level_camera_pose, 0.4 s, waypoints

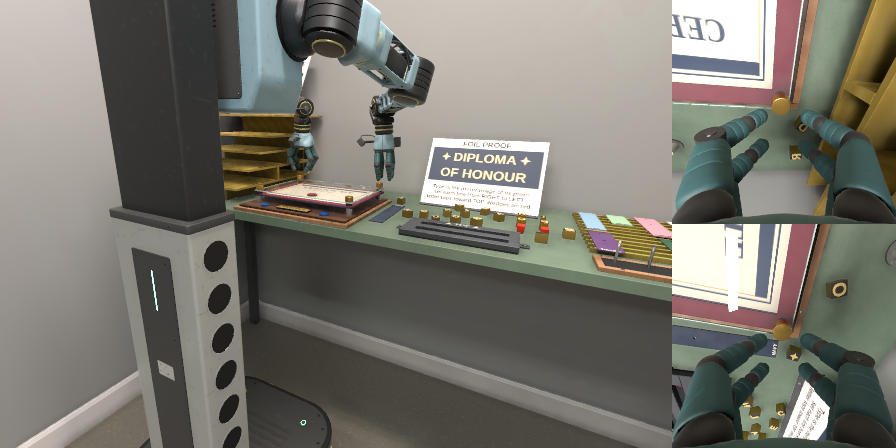R 168 175 1162, 8 100 -2, 29 0 96, 33, tips 19 -25 131, 19 25 131, -19 24 131, -19 -25 132. L -126 176 1335, -3 99 14, -92 -8 38, 33, tips 18 25 131, 19 -25 131, -19 -25 131, -19 24 131. Base. Camera 1074, 0 29 96, 100 -2 0
R542544540508600498529500596033t500500500i500500500m500500500r500500500 L468544584497599514408492538033t500500500i500500500m500500500r500500500 B500500500

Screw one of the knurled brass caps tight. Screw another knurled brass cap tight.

R542544540508600498529500596034t500499500m500501500r500500499 L466544584494599515400494496033t500501500
